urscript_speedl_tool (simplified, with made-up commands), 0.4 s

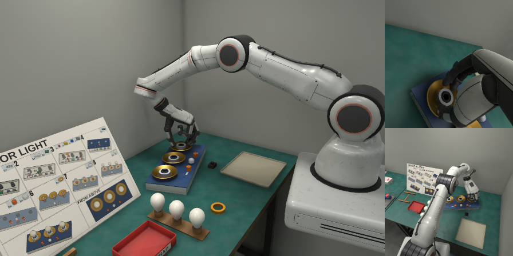R -57 529 1143, 0 100 0, 96 0 27, 45, tips 21 33 176, 34 99 178, 8 100 178, -14 57 83, -31 57 75. Base. Camera 594, 0 37 93, 100 1 0

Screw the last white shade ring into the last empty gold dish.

speedl(in_tool([0.000, -0.002, -0.001, 0.01, 0.02, -1.63]), a=5)
rq_move(169)
set_thumb([0.000, 0.000, 0.000])
set_index([-0.002, -0.001, 0.000])
set_middle([0.000, 0.000, 0.000])
set_ring([0.000, 0.001, 0.010])
set_little([0.002, -0.003, 0.016])
set_base([0.000, 0.000, 0.000])
